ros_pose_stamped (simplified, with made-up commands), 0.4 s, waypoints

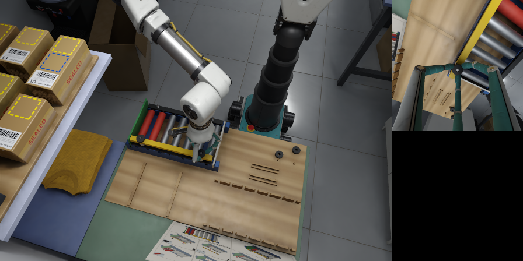R 530 -221 894, 0 1 -100, -100 4 0, 24, tips 0 -18 199, 16 8 199, -16 10 199. Base. Camera 921 -117 1765, -47 -14 -87, -26 96 -2
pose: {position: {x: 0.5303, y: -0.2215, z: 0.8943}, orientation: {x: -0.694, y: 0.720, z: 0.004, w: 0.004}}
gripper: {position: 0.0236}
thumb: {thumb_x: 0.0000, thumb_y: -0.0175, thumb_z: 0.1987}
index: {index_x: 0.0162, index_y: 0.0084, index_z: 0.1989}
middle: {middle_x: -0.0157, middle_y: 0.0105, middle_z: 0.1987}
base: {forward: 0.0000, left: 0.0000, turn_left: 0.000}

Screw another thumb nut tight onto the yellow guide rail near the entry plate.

pose: {position: {x: 0.5303, y: -0.2208, z: 0.8948}, orientation: {x: -0.214, y: 0.977, z: 0.002, w: 0.005}}
gripper: {position: 0.0084}
thumb: {thumb_x: 0.0000, thumb_y: -0.0034, thumb_z: 0.1937}
index: {index_x: -0.0052, index_y: -0.0002, index_z: 0.1908}
middle: {middle_x: 0.0021, middle_y: -0.0029, middle_z: 0.1916}
